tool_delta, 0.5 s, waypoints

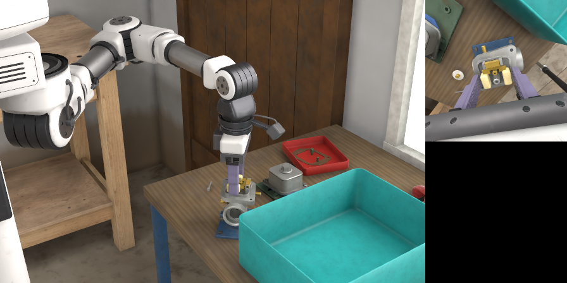R 32 645 1044, -1 100 0, -19 -1 -98, 57. Base. Camera 758, -1 47 88, 100 3 0

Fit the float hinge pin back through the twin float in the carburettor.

R500500479500500500500 B500500500
